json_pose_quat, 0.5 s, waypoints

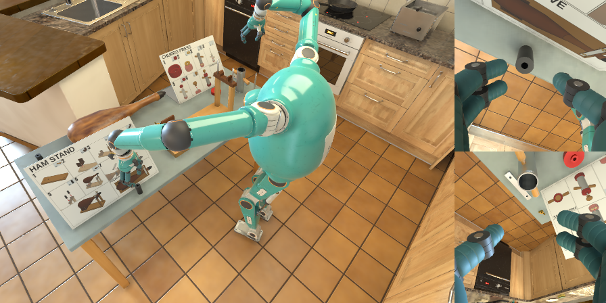R 354 -343 1178, 30 -28 -91, 72 70 2, 52, tips 0 -35 145, 12 34 146, -12 34 146. L 448 528 885, -1 -1 -100, 17 -99 1, 44, tips 0 31 145, 12 -30 147, -12 -30 146. Base. Camera -171 907 1788, 29 -59 -75, -87 -49 5
{"right": {"position": [0.354, -0.343, 1.178], "rotation": [0.197, 0.382, 0.900, -0.071], "gripper": 0.052, "thumb": [0.000, -0.035, 0.145], "index": [0.012, 0.034, 0.146], "middle": [-0.012, 0.034, 0.146]}, "left": {"position": [0.448, 0.528, 0.885], "rotation": [0.004, 0.996, 0.086, -0.004], "gripper": 0.044, "thumb": [0.000, 0.031, 0.145], "index": [0.012, -0.030, 0.147], "middle": [-0.012, -0.030, 0.146]}, "base": [0.000, 0.000, 0.000]}

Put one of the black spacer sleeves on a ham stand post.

{"right": {"position": [0.353, -0.342, 1.178], "gripper": 0.051}, "left": {"position": [0.443, 0.534, 0.837], "rotation": [0.003, 0.996, 0.085, -0.002], "middle": [-0.012, -0.031, 0.146]}}
